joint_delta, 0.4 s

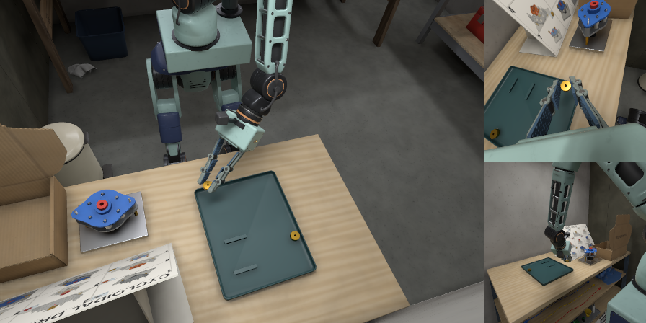R joints -33 34 -20 127 -80 32 -33, 505 -61 92, 39 -58 -71, -83 -56 0, 24. Torso joints 364. Base. Camera 905 -142 806, -51 21 -83, 27 96 8

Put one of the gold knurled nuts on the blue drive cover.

R563459419522395425483476 B500500500
